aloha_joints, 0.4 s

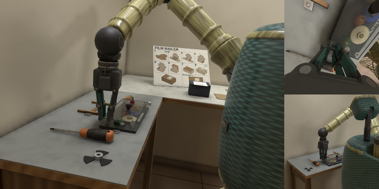R joints 136 27 49 125 -61 -58 -17, 563 -50 51, 0 -1 -100, -100 -1 0, 14. Torso joints 449. Base. Camera 405 589 293, 7 -97 -25, -99 -9 9
[2.382, 0.478, 0.848, 2.176, -1.060, -1.016, -0.299, 0.13, 0.449, 0.000, 0.000, 0.000]

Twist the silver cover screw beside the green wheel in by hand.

[2.278, 0.566, 0.973, 2.205, -1.155, -1.124, -1.115, 0.13, 0.449, 0.000, 0.000, 0.000]
